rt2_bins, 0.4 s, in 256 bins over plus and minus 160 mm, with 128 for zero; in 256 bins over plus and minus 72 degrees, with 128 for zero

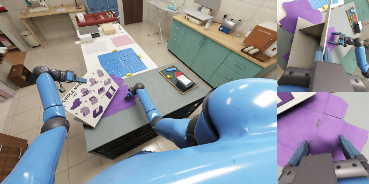R 644 -188 20, 45 25 -86, 50 -87 0, 94. L 715 110 278, 12 -69 -71, -60 -62 50, 7. Base. Camera 98 -29 817, 54 -25 -80, -42 -91 0

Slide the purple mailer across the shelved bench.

0 110 112 128 128 128 128 0 128 128 128 128 128 128 243 128 128 128
